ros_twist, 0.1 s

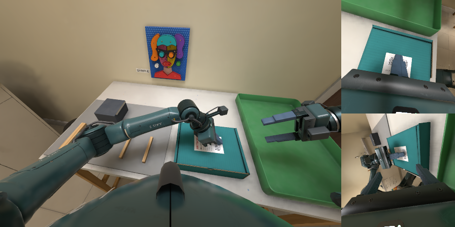R 341 -317 182, 13 83 -54, -7 -54 -84, 93. L 367 -195 76, -9 -66 -74, -99 13 0, 0. Base. Head 0 46. Camera 110 0 502, 70 0 -72, 0 -100 0

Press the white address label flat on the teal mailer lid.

right_twist: {linear: {x: 0.000, y: 0.000, z: 0.000}, angular: {x: 0.00, y: 0.00, z: 0.00}}
right_gripper: {position: 0.093}
left_twist: {linear: {x: -0.001, y: 0.000, z: -0.015}, angular: {x: 0.00, y: 0.00, z: 0.00}}
left_gripper: {position: 0.000}
cmd_vel: {linear: {x: 0.000, y: 0.000}, angular: {z: 0.00}}
head: {pan: 0.00, tilt: 0.00}
